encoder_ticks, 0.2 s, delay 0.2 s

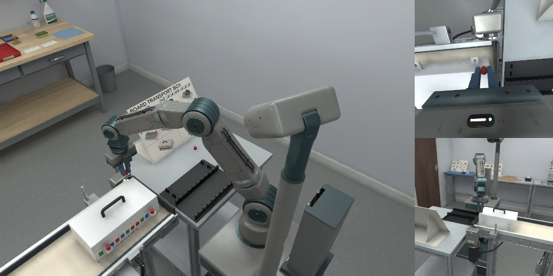R joints -20 30 3 87 -1 63 22, 572 206 188, 0 0 -100, 1 -100 0, 15. Torso joints 561. Base. Camera -246 622 1090, 51 -57 -65, -75 -67 -1
1822,2389,2081,3037,2031,2767,2303,15,561,0,0,2048

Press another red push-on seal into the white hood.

1793,2419,2085,3019,2028,2754,2336,0,561,0,0,2048
